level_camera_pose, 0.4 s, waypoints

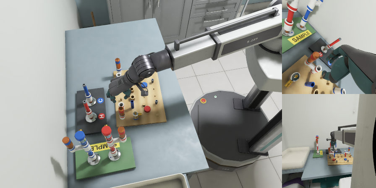R -109 852 539, -2 99 13, -98 1 -20, 36, tips 15 22 122, 24 73 123, 6 73 123, -9 32 78, -18 32 70. Base. Camera 1803, -1 84 55, 100 2 0
R473713385498599513402501480036t500500500i500500500m500500500r500500500l500500500 B500500500

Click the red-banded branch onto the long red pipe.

R473727385498599513402500480037r500499499l500500501
